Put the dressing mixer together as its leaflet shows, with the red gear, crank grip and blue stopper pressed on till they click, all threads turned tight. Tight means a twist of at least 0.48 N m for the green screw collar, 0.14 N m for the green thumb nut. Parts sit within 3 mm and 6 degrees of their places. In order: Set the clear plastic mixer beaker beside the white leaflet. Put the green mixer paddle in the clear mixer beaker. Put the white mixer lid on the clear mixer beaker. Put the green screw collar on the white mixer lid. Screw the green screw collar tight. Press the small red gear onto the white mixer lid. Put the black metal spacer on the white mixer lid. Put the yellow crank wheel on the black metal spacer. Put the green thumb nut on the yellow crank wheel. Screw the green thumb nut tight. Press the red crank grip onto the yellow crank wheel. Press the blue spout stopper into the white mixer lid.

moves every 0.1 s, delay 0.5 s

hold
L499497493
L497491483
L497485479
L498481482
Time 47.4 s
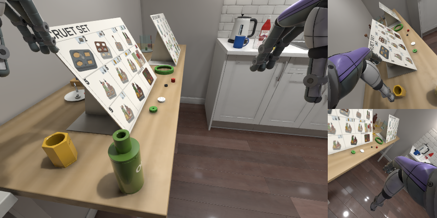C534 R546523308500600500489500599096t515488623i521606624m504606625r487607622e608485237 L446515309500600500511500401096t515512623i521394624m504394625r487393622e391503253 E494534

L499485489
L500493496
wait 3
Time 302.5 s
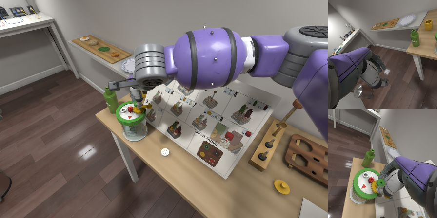C546 R476587342493600502474497597019t514530624i524564625m506564625r490543555e564533315 L398566302500600500530500404028t515475624i524432625m506432625r490459566e374529210 E488546

R499503500500539499500
R500502501501519499500
Rt506520493m500490496
hold
Rt505518494i499492498m500491497e498495500
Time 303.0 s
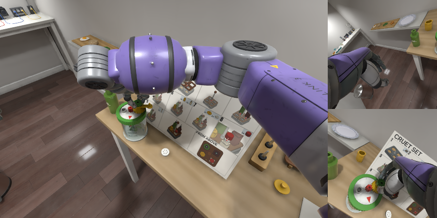C545 R476587342498600506566497575019t513530624i524564625m506564625r490543555e537539317 L398566302500600500530500404028t515475624i524432625m506432625r490459566e374529210 E488546

R500501501t501509498i499496499m500496499
R499500501t499500500i500501500m500501500e498493500
Rt499499500m500501500e499494499
R500500501t499499500i500502500m500502500
Rt500498500i500502500m500502500
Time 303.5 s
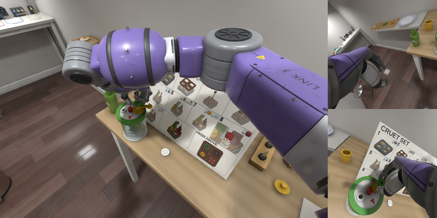C546 R476587342500600507583496556019t515530624i524564625m506564625r490543555e528534315 L398566302500600500530500404028t515475624i524432625m506432625r490459566e374529210 E488546

R500499500500499500500t500497500i500504500m500504500e500494500
R500498500500484500500t501493500i500505500m500506500r500498505e510480502
R500499501500463500500t501494500r500499506e527475504
R502500500500451500500t501496500r500499507
R502499500500447500500r500499506
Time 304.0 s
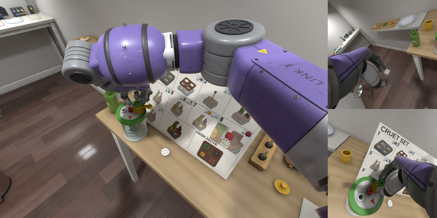C546 R476587342500600507583496556024t514528624i524566625m506566625r490543555e528531315 L398566302500600500530500404028t515475624i524432625m506432625r490459566e374529210 E488546

R501500500499447500500
R500500501499446500500r500499503
R500500501500446501500e553500494
R501500500500446501500
R501499500500450501500
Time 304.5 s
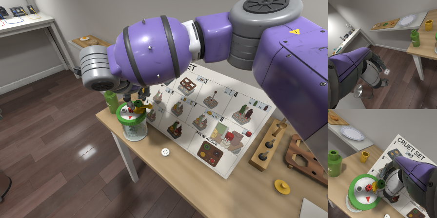C546 R476586342497600506542495591036t515521624i524572625m506572625r490541562e538523317 L398566302500600500530500404028t515475624i524432625m506432625r490459566e374529210 E488546

R501499501500456501500e524497493
R500499502499461501500
R500499503499464501500
R499500503500466501500
R499500503500467501500e499526503
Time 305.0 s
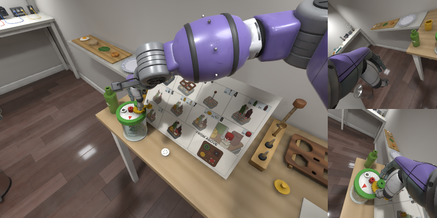C546 R476586342495600501447497585036t515521624i524572625m506573625r490540566e563522315 L398566302500600500530500404028t515475624i524432625m506432625r490459566e374529210 E488546

R499500502500463500500e493542504
R500500501500457500500
R500501500500453501500
R499501500500449501500
R499501500500446500500
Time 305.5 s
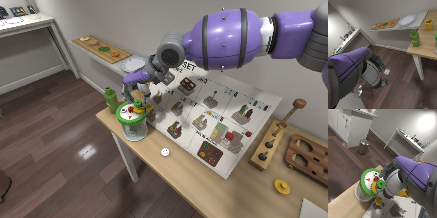C546 R476586342495600497405497532036t515521624i524572625m506573625r490540566e570522313 L398566302500600500530500404028t515475624i524432625m506432625r490459566e374529210 E488546

R498500500500445499500
R499500499500455499500e435491498
R499499499500475499500
hold
hold
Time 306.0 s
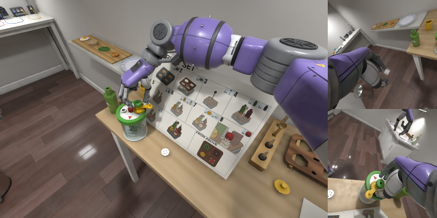C546 R476586342498600493413495452036t515521624i524572625m506573625r490540566e558538316 L398566302500600500530500404028t515475624i524432625m506432625r490459566e374529210 E488546

hold
hold
hold
hold
R500501501
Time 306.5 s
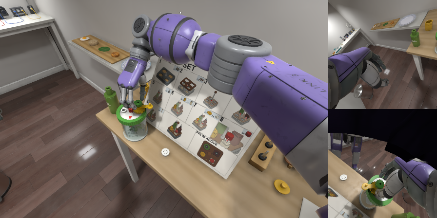C546 R476586342502600493448495415036t515521624i524572625m506573625r490540566e534537316 L398566302500600500530500404028t515475624i524432625m506432625r490459566e374529210 E488546

hold
hold
hold
R501500499t500505500i500496500m500495500
R502501499
Ri500496500
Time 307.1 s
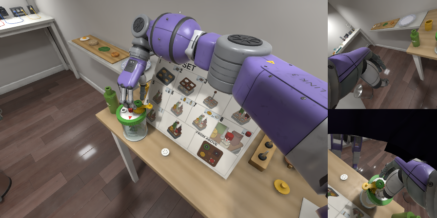C546 R476586343502600493448495415036t515521624i524572625m506573625r490540566e533537316 L398566302500600500530500404028t515475624i524432625m506432625r490459566e374529210 E488546

Rt500504500i500496500m500495500
Rt500504500i500496500m500495500
Rt500504500i500496500
Rt500499500i500496500m501500500
Rt500501500i499500500m500499500
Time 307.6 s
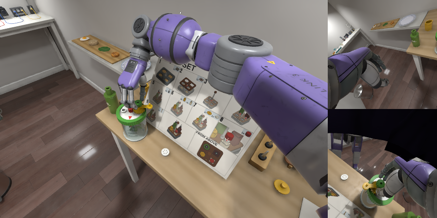C546 R476587342502600493448495415028t515525624i524568625m506568625r490540566e534537316 L398566302500600500530500404028t515475624i524432625m506432625r490459566e374529210 E488546

Rt501509498i499497499m500496498r500500499
Rt502518495i499494498m499492497r500500497
Rt501516495
Rt501515496i499493498r500500497
Rm500492497r500500497
R500499499t501515496
Rr500500497
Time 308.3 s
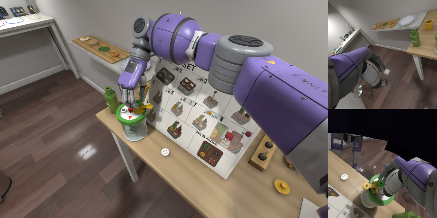C546 R476587342502600493448495415021t515528624i523564625m506564625r490540565e534537316 L398566302500600500530500404028t515475624i524432625m506432625r490459566e374529210 E488546

Rt502516495i499493498r500501497
Rt501517495i499492498
Rm500492497r500501498
R500500500501512500500t501518495r500501498
R501502500501533500500m500491497
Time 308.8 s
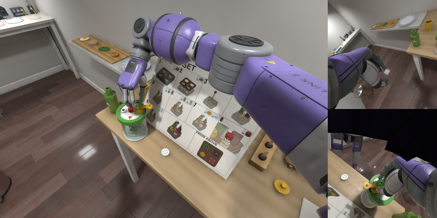C546 R476587342502600493448495415020t515529624i523564625m506564625r490540561e534537316 L398566302500600500530500404028t515475624i524432625m506432625r490459566e374529210 E488546

R502503500500548500500r500501499
R502503500500554501500t502519494i498491497r500501499
R501503500500555500500t503520493i498490497m500490496
R501504500500554500500
R501504500500553501500
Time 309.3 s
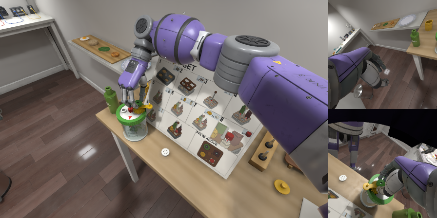C546 R476587342502600494437497422019t515529624i524564625m506564625r490542557e537537317 L398566302500600500530500404028t515475624i524432625m506432625r490459566e375529210 E488546

R502504499503551501500
R502504499503550499500
R500503498499556500500
R499504499498559502500
R499504500500557502500
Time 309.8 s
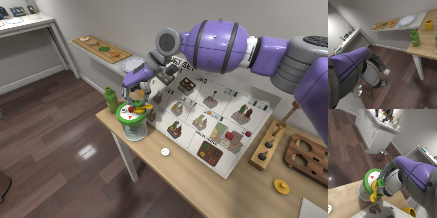C546 R476587342497600496400497508019t515530624i524564625m506564625r490543556e567537315 L398566302500600500530500404028t515475624i524432625m506432625r490459566e374529210 E488546

R500503500500555500500
R499504500500556499500
R499504500500555498500
R499504500500554498500
R500503500500555498500
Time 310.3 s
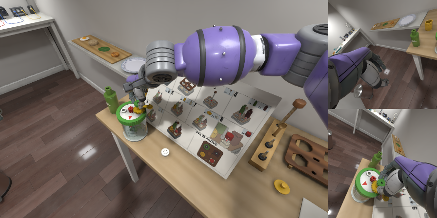C546 R476587342493600501451496587019t514530624i524564625m507564625r490543556e569532314 L398566302500600500530500404028t515475624i524432625m506432625r490459566e374529210 E488546

R499504499500555498500
R499504499500543499500
R500503500500521499500
Rt505520494
hold
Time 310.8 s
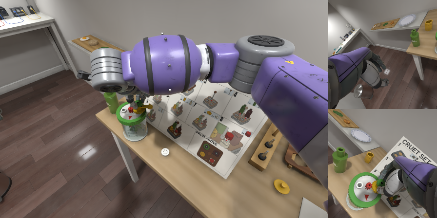C546 R476587342496600506546497589019t514529624i524563625m507564625r490543556e544537317 L398566302500600500530500404028t515475624i524432625m506432625r490459566e374529210 E488546

hold
R500502500t502510497i499495498m500495498e498491500
R500500500t499500500i500499500m500501500e498488500
Rt499499500i500501500e498493500
R500500500t499499500i500502500m500502500
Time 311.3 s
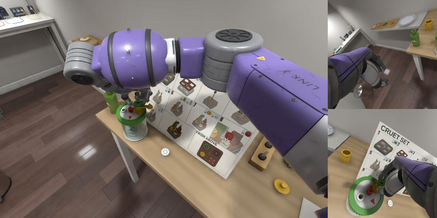C546 R476587342500600507583496556019t515529624i524563625m507564625r490543556e528534315 L398566302500600500530500404028t515475624i524432625m506432625r490459566e374529210 E488546

R500499500t500499500i500502500m500502500
R500498500500496500500t500498500i500503500m500503500e501490500
R500498500500478500500t500494500i500506500m500506500r500499504e514477502
R501499500500459500500r500498506
R502500500500449500500r500498508e543482504
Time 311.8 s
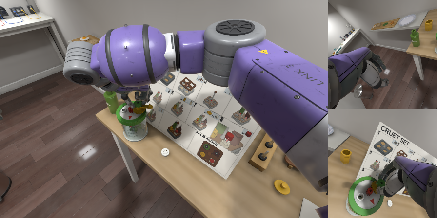C546 R476587342500600507583496556022t514527624i524565625m507565625r490543556e528531315 L398566302500600500530500404028t515475624i524432625m506432625r490459566e374529210 E488546

R502500500500447500500t501499500
R501500500500447500500r500500504
R500500500499446500500
R500499501499446501500r500500502
R501499501500447501500e545501491
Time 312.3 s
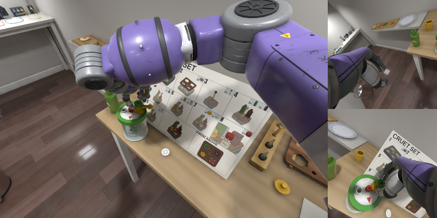C546 R476586342498600507553496584034t514522624i524571625m507572625r490541560e535524316 L398566302500600500530500404028t515475624i524432625m506432625r490459566e375529210 E488546

R501500501500453501500
R500500502500458501500
R500500502499462501500
R500499502499464501500
R499499503500466501500
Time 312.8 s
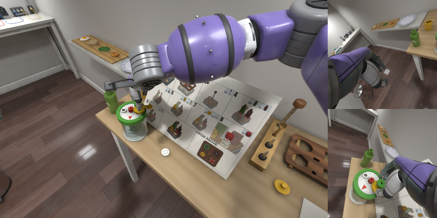C546 R476586342494600501459497591035t515522624i524572625m507572625r490540566e561522315 L398566302500600500530500404028t515475624i524432625m506432625r490459566e374529210 E488546

R499500503500466501500e497529503
R499500502500462501500e490544505
R500501501500458500500
R500502500500452500500
R499499500500449500500
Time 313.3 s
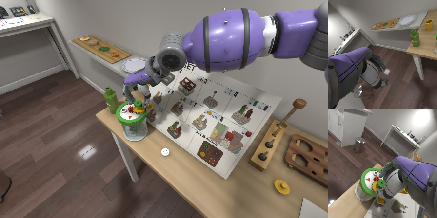C546 R476586342495600497408497540035t515522624i524572625m507572625r490540566e571521313 L398566302500600500530500404028t515475624i524432625m506432625r490459566e374529210 E488546

R499500499500446500500
R498501500500446500500e429495502
R499500500500459499500
R499499500501481499500
R501499500501495499500
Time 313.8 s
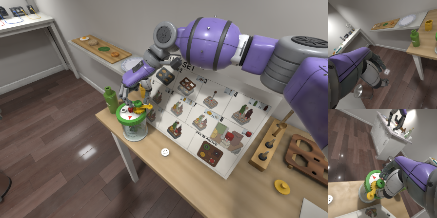C546 R476586342498600494406496466035t515522624i524572625m507572625r490540566e562537315 L398566302500600500530500404028t515475624i524432625m506432625r490459566e374529210 E488546

R502500500
hold
R500501501t500504500i500495500m500496500
R501501502
Rt500504500m500496500
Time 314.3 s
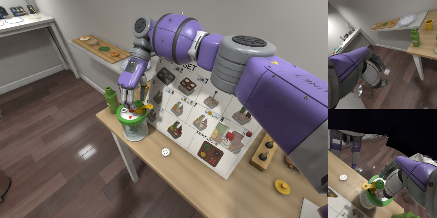C546 R476586342501600493447495415035t515522624i524572625m507572625r490540566e536537316 L398566302500600500530500404028t515475624i524432625m506432625r490459566e375529210 E488546

R501501501t500504500i500495500m500496500
Rm500496500
Rt500503500i500495500m500496500
Rt500503500i500501500m500501500
Rt499500500i500499500m500499500
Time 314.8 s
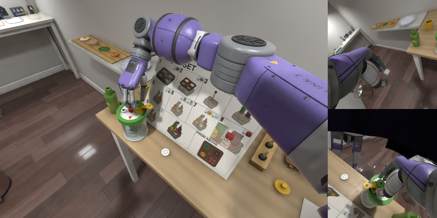C546 R476586342502600493448495415028t515525624i524568625m507569625r490540566e535537316 L398566302500600500530500404028t515475624i524432625m506432625r490459566e374529210 E488546

Rt500508498i499495498m500496498r500500499
Rt501515496i498490497m499491497r500500497
Rt502520493i498488496m499489496
R500501500500514499500r500500497
R501502500500535499500r500500497
R502503500500549500500
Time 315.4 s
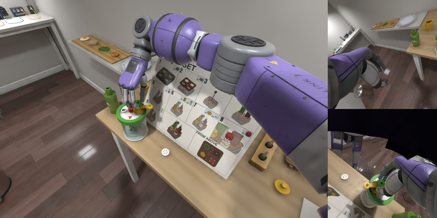C546 R476587342502600493448495415023t515528624i524566626m507567625r490540566e535537316 L398566302500600500530500404028t515475624i524432625m506432625r490459566e374529210 E488546

R502503500500554501500r500500497
R501503500500554501500r500500497
R501504500500554500500
R502504500501554500500r500501497
R503504500503551500500
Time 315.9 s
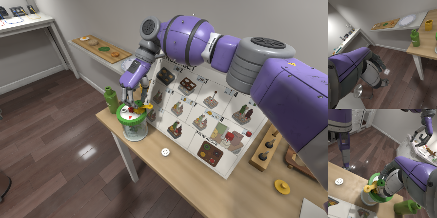C546 R477587342501600494423497437019t515530623i524563625m506565625r490541562e545538317 L398566302500600500530500404028t515475624i524432625m506432625r490459566e374529210 E488546

R502504499502551500500
R500503499499555501500t501519494r500501499
R499503500498558502500
R500504501499557501500
R500504500500556499500
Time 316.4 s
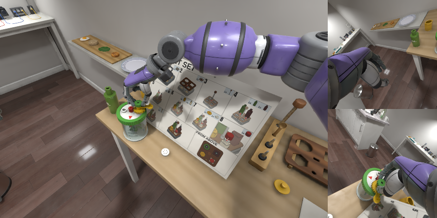C545 R477587342496600497404497529019t515530623i524563625m506565625r490541557e571535314 L398566302500600500530500404028t515475624i524432625m506432625r490459566e374529210 E488546

R500504500500555499500
R500504500500554498500
R501503500500555498500
R501504500500554498500
R500504499500555498500
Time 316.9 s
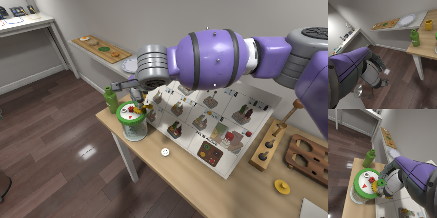C546 R476587342493600502472496596019t515530623i524563625m506565625r490542556e565533315 L398566302500600500530500404028t515475624i524432625m506432625r490459566e374529210 E488546

R500503499500540498500
R501502500500520498500
hold
R502503499
Re499496500
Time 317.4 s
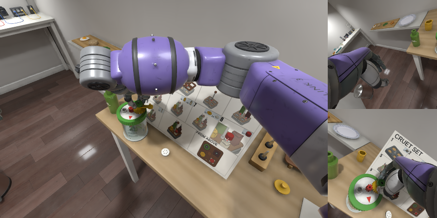C546 R476587342497600506564497576019t515530624i524563625m506564624r490542556e539540317 L398566302500600500530500404028t515475624i524432625m506432625r490459566e374529210 E488546

Rt501518494r500501500
R501502499t500509498i499496499m500496499
R501500499t500499500i500501500m500500501r500499500e500495500
Rm500501500r500499500e499494500
Rt500499500i500502500m500502500
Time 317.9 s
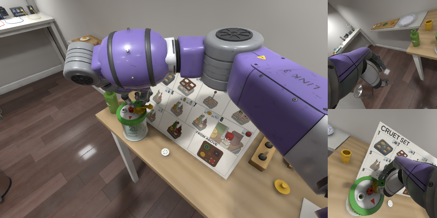C546 R476587342500600507583496556019t515530624i524563625m506564624r490542556e528534315 L398566302500600500530500404028t515475624i524432625m506432625r490459566e374529210 E488546

R501500500t500499500i500502500m500502499
R501498500t500497500i500503500m500503500e500494499
R500497500500487500500t500494500i500506500m500505500r500499504e509480501
R500498500500465501500t500493500r500499505e526474503
R502501500500451500500t500496500m500503500r500499505
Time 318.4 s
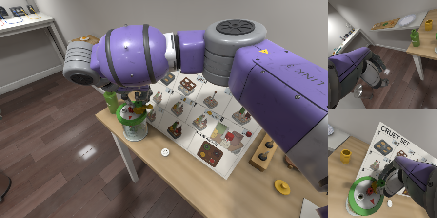C546 R476587342500600507582496556022t515528624i524565625m506566625r490542556e528531315 L398566301500600500530500404028t515475624i524432625m506432625r490459566e374529210 E488546

R502499500500448500500t500499500r500499506
R501501500499447500500
R500500501500446500500r500500504
R500500501500445501500
R500499500499446501500e548499492
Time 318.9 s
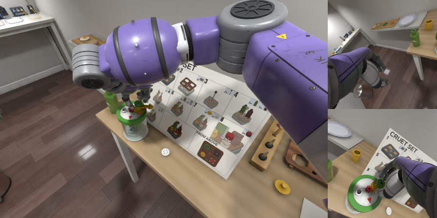C546 R476586342498600507560496580035t515521624i524571625m506571625r490541560e533525316 L398566302500600500530500404028t515475624i524432625m506432625r490459566e375529210 E488546

R501500500499450501500
R500500501500456501500e525496493
R500499502500461501500
R500499502500464501500
R500499503500466501500
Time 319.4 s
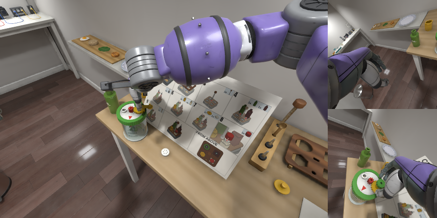C546 R476587342494600502467496594035t515521624i524572625m506572625r490540566e559522316 L398566302500600500530500404028t515475624i524432625m506432625r490459566e374529210 E488546

R499500503500467501500e499524502
R499500502500463500500e494541504
R500500501499459500500e484544505
R500502500499454500500
R499500500500451501500
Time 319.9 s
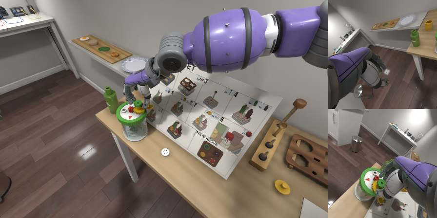C546 R477586341495600498411496545035t515521624i524572625m506572625r490541566e571520313 L398566301500600500530500404028t515475624i524432625m506432625r490459566e374529210 E488546

R498500500500448500500
R498500500500446500500e433497505
R498500499500453500500
R499499499501472499500
hold
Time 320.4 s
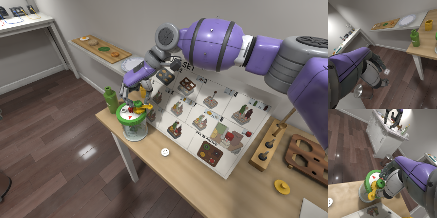C546 R476586342498600494404496472035t515521624i524572625m506572625r490541566e564537315 L398566302500600500530500404028t515475624i524432625m506432625r490459566e374529210 E488546

hold
hold
hold
hold
R500501501
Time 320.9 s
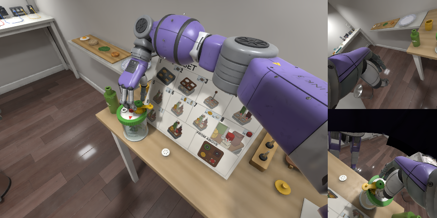C546 R476586341501600493447494416035t515521624i524572625m506572625r490541566e537538316 L398566301500600500530500404028t515475624i524432625m506432625r490459566e375529210 E488546

hold
hold
hold
Rt500503500i500497500m500497500
R500501501t500504500i500496500m500496500
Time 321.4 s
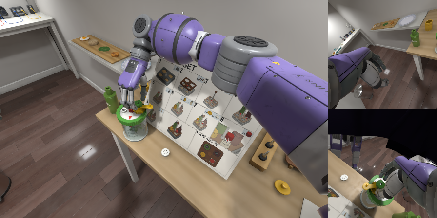C546 R476586342502600494447496415035t515521624i524572625m506572625r490541566e536537316 L398566301500600500530500404028t515475624i524432625m506432625r490459566e375529210 E488546

Ri500496500
Rt500503500i500496500m500496500
Rt500503500i500496500m500496500
Rt500503500i500496500m500496500
Rt500503500i500496500m500496500
Rt500503500i499500500m500501500
Rt500504499i499498499m500499499
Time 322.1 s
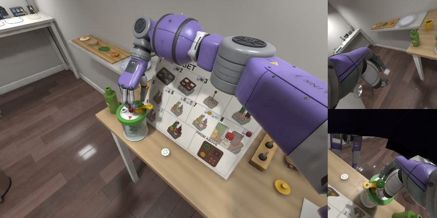C546 R476587342502600494447496415029t515525624i524568625m506568625r490541566e535538316 L398566301500600500530500404028t515475624i524432625m506432625r490459566e374529210 E488546

Rt501512497i499495498m500495498r500500497
Rt502519494i499490497m500490496
Rt501512497i499493499m500493498r500500497
Rt501512497i499493499m500493498r500500497
R501499499i499493498r500500497
hold
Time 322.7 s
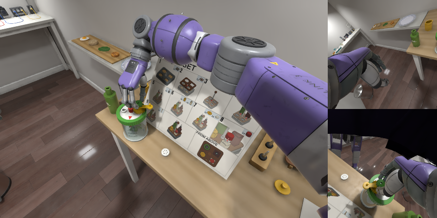C546 R476587342502600494447496415022t515528624i524565625m506565625r490541566e535538316 L398566301500600500530500404028t515475624i524432625m506432625r490459566e374529210 E488546

R500500500500499500500r500500497
R500500500
hold
Rt500513496r500501498
R501501500500512500500
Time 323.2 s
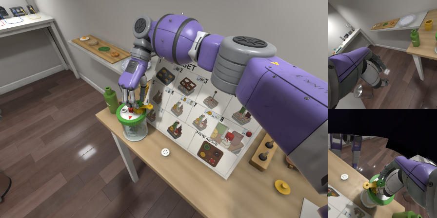C546 R476586342502600494447496416020t515529624i524563625m506564625r490541561e536538316 L398566301500600500530500404028t515475624i524432625m506432625r490459566e374529210 E488546

R501502500500533500500
R501503500500548500500t501515496m500493497r500501499
R502503500500553500500t502517495i498492498m500492497
R501503500500553500500t503519494i498491497m499490496r499501499
R501503500500555501500
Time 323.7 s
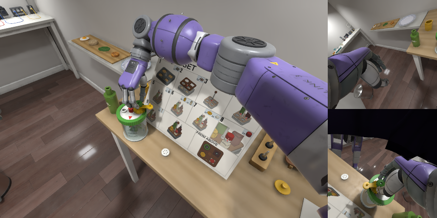C546 R476587342502600494446496416020t515529624i524563625m506563625r490541557e536538316 L398566301500600500530500404028t515475624i524432625m506432625r490459566e375529210 E488546

R501503500500555501500
R502504500502552501500
R502503499502551500500
R500503499499555501500
R499503500499557501500
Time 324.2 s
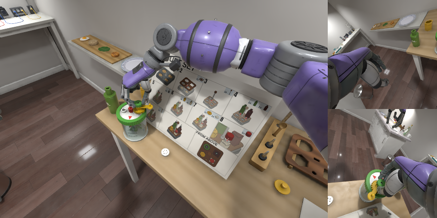C546 R476587342498600495401498488019t515529624i524563625m506564625r490543556e563539315 L398566302500600500530500404028t515475624i524432625m506432625r490459566e374529210 E488546

R500503500500556501500
R500503500501554500500
R500503500500555499500
R500503501500556499500
R500504501500555499500
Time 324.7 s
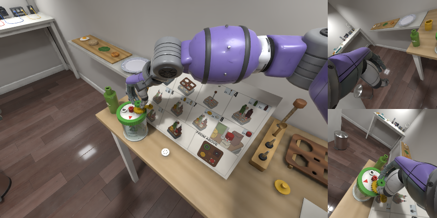C546 R476587342494600499435497576019t515530624i524563625m505563625r489543556e572533313 L398566301500600500530500404028t515475624i524432625m506432625r490459566e374529210 E488546

R500503500500554498500
R500503499500553498500
R500503499500542498500
R501502500500522499500
hold
